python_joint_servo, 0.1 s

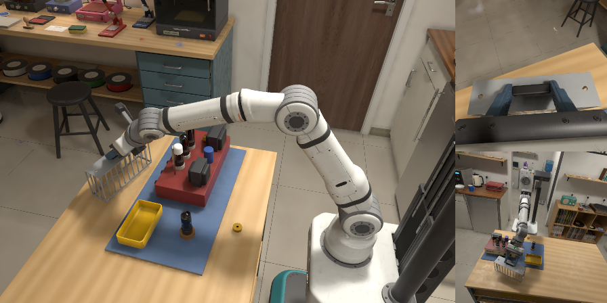R joints -4 29 79 -30 32 42, 802 -9 998, 68 -22 -70, -31 -95 0, 60. Torso joints 339. Base. Camera 315 731 1698, 14 -75 -65, -98 -21 2
arm.servo_j([-0.067, 0.514, 1.385, -0.523, 0.552, 0.729])
arm.gripper.move(0.060)
torso.move(0.339)
base.move(0.000, 0.000, 0.000)

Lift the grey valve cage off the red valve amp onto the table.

arm.servo_j([-0.068, 0.521, 1.413, -0.559, 0.524, 0.776])
arm.gripper.move(0.080)
